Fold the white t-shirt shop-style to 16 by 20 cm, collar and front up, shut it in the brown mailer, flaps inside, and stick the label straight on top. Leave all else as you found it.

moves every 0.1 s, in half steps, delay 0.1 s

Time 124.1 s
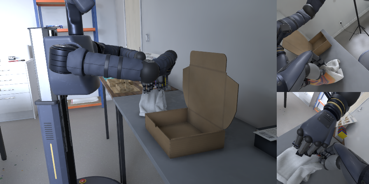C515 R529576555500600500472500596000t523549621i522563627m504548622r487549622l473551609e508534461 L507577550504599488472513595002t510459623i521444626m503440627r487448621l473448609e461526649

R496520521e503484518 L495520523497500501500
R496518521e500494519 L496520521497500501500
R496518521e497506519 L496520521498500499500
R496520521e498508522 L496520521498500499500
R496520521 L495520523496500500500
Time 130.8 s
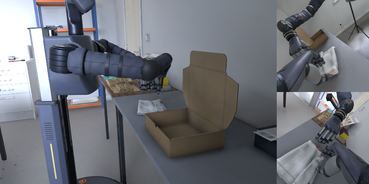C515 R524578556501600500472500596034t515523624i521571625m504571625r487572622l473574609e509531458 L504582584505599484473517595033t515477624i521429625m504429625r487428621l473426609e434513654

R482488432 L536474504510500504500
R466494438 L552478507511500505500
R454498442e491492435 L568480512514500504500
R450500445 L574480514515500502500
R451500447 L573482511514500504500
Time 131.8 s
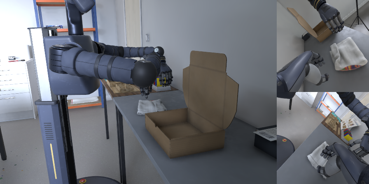C515 R505577531500600500472500596034t515523624i521571625m504571625r487572622l473574609e504530430 L540574583500600500472500596033t515477624i521429625m504429625r487428621l473426609e468528646

R485500490 L541500484
R492500495 L521500492
hold
hold
hold
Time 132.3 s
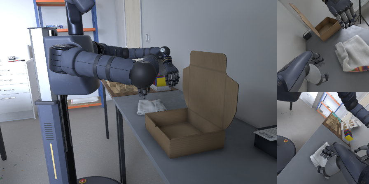C515 R503577530500600500472500596034t515523624i521571625m504571625r487572622l473574609e503530429 L546574581500600500472500596033t515477624i521429625m504429625r487428621l473426609e473529643

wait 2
Lt500501501i500498501
Lt499508502i498490502m500508496r500506498l500501500
Lt499520502i496478502m501519479r501519487l503515496
Lt500528499i495472498m502525461r502529467l506531480
Lt500525497i496478496m502517462r502524454l505530462
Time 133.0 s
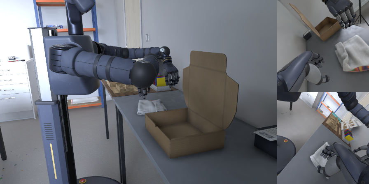C515 R503577530500600500472500596034t515523624i521571625m504571625r487572622l473574609e503530429 L545574581500600500472500596049t515492626i518410628m505446610r488444612l475438607e473529643

Lm501506478r501509463l503516459
Lm500502491r501501481l501504476
Lm500500495
Lm500499495r500500498l501500498
Rt500499500i500501500 Ll500500498
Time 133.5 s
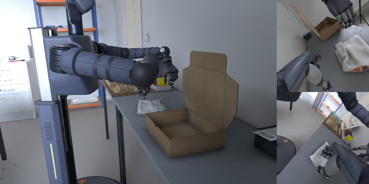C515 R503577530500600500472500596034t515523624i521571625m504571625r487572622l473574609e503530429 L545574581500600500472500596070t515512623i515396624m506457576r490460567l479462563e473529643

Rt500492501i499510502m500491494r500495498l500499500
Rt500480502i497522502m501476477r501481486l503485496
Rt500471500i495527499m502476462r502470467l506469480 L501498498l500499499
Rt500475497i495522496m502486463r503476454l506470462
Rt500485497m501496478r501491463l501484459 L500500500l500499499
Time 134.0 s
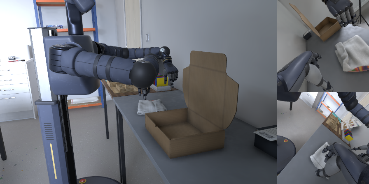C515 R503577530500600500472500596059t515498626i517598626m506545592r489544595l478547595e503530429 L546574581500600500472500596071t515512623i515396624m506456574r490460566l479461561e473529643

Rm500498491r501500481l501497477
Rm500499494l501501490
Rm500500496r500500498l501500496
R498500499t500503501i500497501r500500498 L499500497500502500500t501498501i500503501
R496500500t500513503i500487503m500500497r500500497l500500497 L497500493500508500500t501492502i500508502m500500498r500500498l501500498
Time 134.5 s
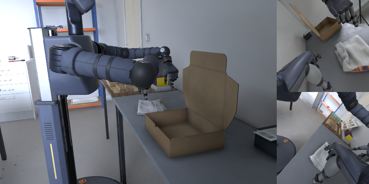C515 R503577530500600500472500596071t515488623i515605624m506543575r490540567l479539561e503530429 L546574581500600500473500596071t515512623i515396624m506456574r490460566l478461560e473529643

R491500499t500504501i500496501m500500499r500500499l500500499 L496502488500514500500t500495501i500504501m500501500r500500499l501500500
R488502500500502500500t500504501i500496501 L495504482500518500500t500491502i500507501l500500499
R488502500t500514502i500487502m500500499r500500499l500500499 L494504480500520500500t500481503i500516502m500500498r500499498l500500498
R487502499500502500500t500503500i500497500m500500501r500500501l500500501 L492502479500522500500t500499500i500496498m500499500r500500501l500500501
R487502499500504500500t500504499l500500501 L491502480500522500500t500499499i500495498m500500501l500500501
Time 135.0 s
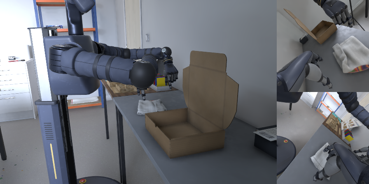C515 R501577530500600500473500596049t515503626i515590627m506543573r490540565l479539559e503530428 L544575576500600500488500599043t515495627i516417629m506457572r490459564l479461558e477531640

R487502499t500495498i500505498 L493502481500522500500t500497500i500499499m501500500r500500499l501500500
R486502500499502502500t500505499i500493499 L493504481500522500500t500504498i500489497m500500501r500500501l501500500
R487504501500502500500t500507501i500490501m500500499r500500499l500500499 L493504481500522500500t500498498i500495497r500500501
R488502500500502500500t500501500i500499500m500501500r499500500 L494504480500522500500t499497498i499495497l500500501
R487502499500504500500t500501499i500497499 L494502480500520500500t500492500i500502498
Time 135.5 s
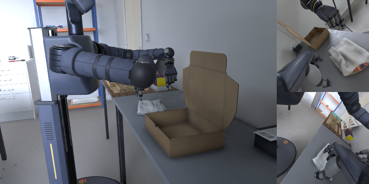C515 R497578530500600500475500597043t515506625i515586626m506543574r490540566l478539560e503531428 L542576571500600500509500600049t515497625i516409627m506456574r490460566l479461559e482533637

R487502499t500506499i500493499m500500501r500500501l501500500 L493502481502520501500t500495500i500507499e519500486
R487502499500502500500t500509500i500491500 L493504481502522501500t500495500i500511500e519498486
R488502500t500511500i500490500 L492504479500522500500t500490500i500511500
R487502501500502500500t500509500i500495500 L492504479499522502500t500493500i500506500m500500499r500500499l500500499
R486502500500502500500t500509500i500495500 L493502481500522500500t501482497i501516497m500500497r500500497l500500498
